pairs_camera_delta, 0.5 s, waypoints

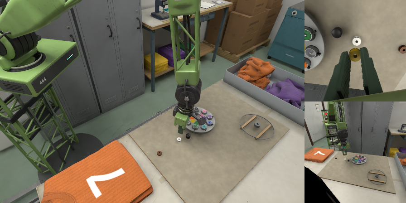R 132 133 822, 0 73 68, -46 61 -65, 19. Base. Camera 741, -1 -73 -68

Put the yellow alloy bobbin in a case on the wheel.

position x=+49 y=-56 z=+66 rotation rx=+0.2 ry=+0.1 rz=-0.2 grip=-4 | base forward=+0 left=+0 turn_left=+0.0
